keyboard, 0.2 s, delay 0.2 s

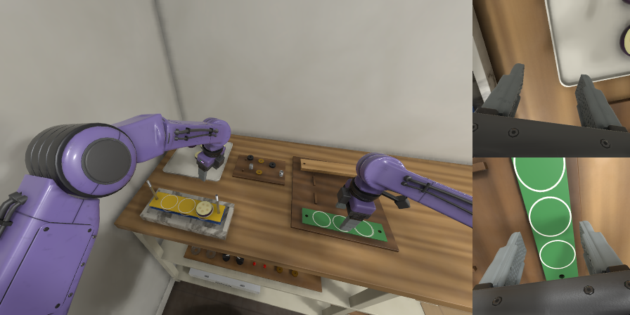R 338 521 290, 1 100 0, -24 0 -97, 66. L -106 512 472, -20 97 13, 56 0 83, 64. Base. Head -3 43. Camera 1447, 0 68 73, 100 0 0

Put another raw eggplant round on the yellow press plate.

L> d3 f6 w38 i7 e14 j4
